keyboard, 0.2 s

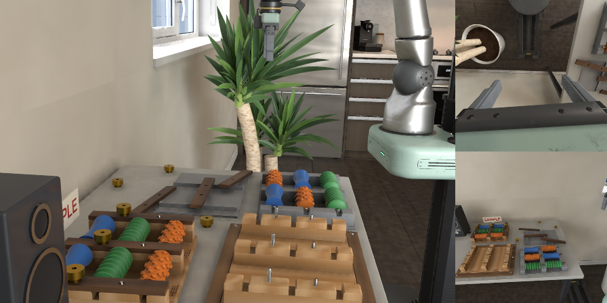R 122 109 1526, 0 100 0, -1 0 -100, 110. Base. Camera 409, 0 26 97, 100 -2 0

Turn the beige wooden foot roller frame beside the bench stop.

B 26 -4 5.2
